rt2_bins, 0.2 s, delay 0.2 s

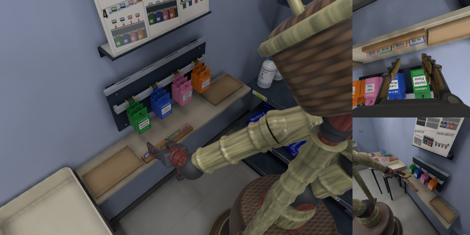R 378 406 124, 77 23 -59, -20 97 12, 64. Base. Camera -162 465 935, 62 -16 -77, -29 -96 -3

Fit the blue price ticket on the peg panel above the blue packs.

0 130 138 110 122 116 144 131 128 128 128
